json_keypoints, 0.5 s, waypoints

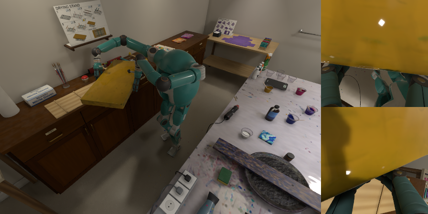R 499 -412 286, 32 42 -85, 79 39 48, 0, tips 0 -5 144, 12 4 147, -12 4 146. L 321 -135 289, 11 -16 -98, -77 -64 2, 112, tips 0 63 147, 12 -65 147, -12 -67 147. Base. Camera 940 747 1007, -53 -52 -67, -70 71 0
{"right": {"points": [460.9, -462.2, 387.8, 490.9, -416.1, 280.7, 506.6, -408.3, 290.3], "thumb": [0.0, -5.0, 144.2], "index": [11.5, 4.1, 146.6], "middle": [-11.5, 3.5, 146.0]}, "left": {"points": [307.7, -115.2, 406.4, 270.5, -176.8, 289.8, 372.1, -92.6, 287.7], "thumb": [0.0, 63.3, 146.5], "index": [11.5, -64.9, 147.3], "middle": [-11.5, -66.6, 146.5]}, "base": [0.0, 0.0, 0.000]}

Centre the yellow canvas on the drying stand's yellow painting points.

{"right": {"points": [457.0, -453.0, 389.0, 485.4, -405.1, 282.2, 501.1, -396.8, 292.0], "thumb": [0.0, -4.9, 143.8], "index": [11.5, 2.2, 145.4], "middle": [-11.5, 3.8, 145.9]}, "left": {"points": [311.1, -119.8, 409.9, 273.2, -184.6, 294.0, 378.4, -97.2, 291.4], "thumb": [0.0, 67.2, 145.5], "index": [11.5, -66.6, 146.5], "middle": [-11.5, -66.8, 146.5]}, "base": [-75.2, -3.6, -0.284]}
